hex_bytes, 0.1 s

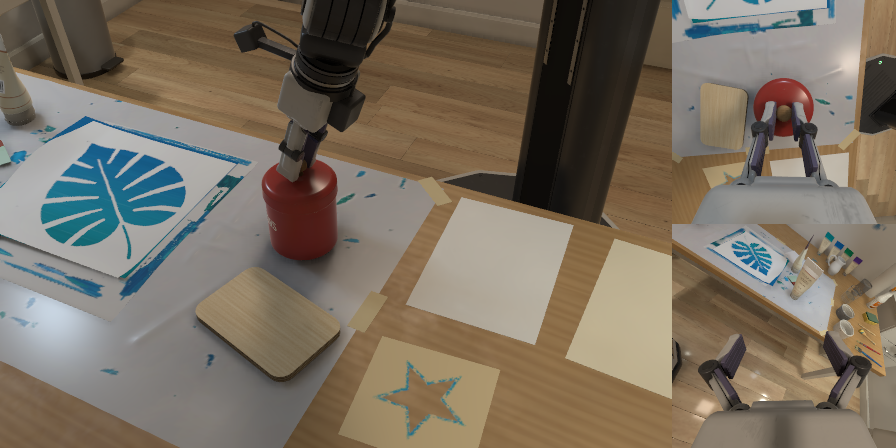R -348 360 1310, -26 46 -85, -91 -42 5, 96. L -63 480 659, -28 94 19, 56 0 83, 20. Camera 1364, -3 66 75, 100 4 0

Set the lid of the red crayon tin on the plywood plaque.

8008008008008008000008168027C1800800800D72
